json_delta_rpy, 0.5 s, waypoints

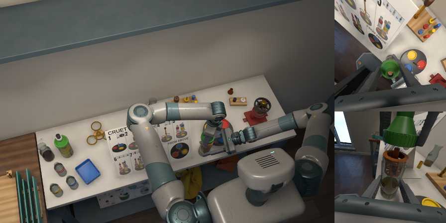R 463 -64 52, 16 88 -45, 98 -18 0, 60. L 466 -68 193, 0 1 -100, 78 -62 0, 66. Base. Camera -111 404 1678, 45 -19 -87, -31 -95 4

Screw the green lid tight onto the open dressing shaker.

{"right": {"position": {"x": 0.0, "y": 0.1, "z": 0.2}, "rotation": {"roll": -0.2, "pitch": 0.0, "yaw": 0.0}, "grip": 0.39}, "left": {"position": {"x": -3.3, "y": -4.2, "z": -36.8}, "rotation": {"roll": -0.5, "pitch": 0.0, "yaw": -3.5}, "grip": 0.44}}
